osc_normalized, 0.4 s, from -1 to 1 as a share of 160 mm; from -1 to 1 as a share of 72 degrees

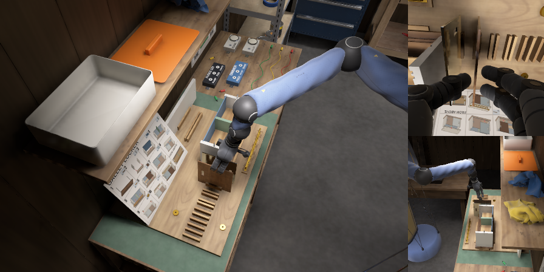R 883 -164 219, 25 5 -97, -8 100 3, 13, tips 0 -19 177, 15 17 178, -15 17 178. Base. Camera 615 493 1332, 28 -54 -79, -89 -45 -1

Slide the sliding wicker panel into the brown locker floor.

[0.055, 0.010, -0.182, 0.002, -0.001, -0.004, 0.82, 0.000, 0.000, 0.000, 0.000, 0.000, 0.000, 0.000, 0.000, 0.000, 0.000, 0.000, 0.000]
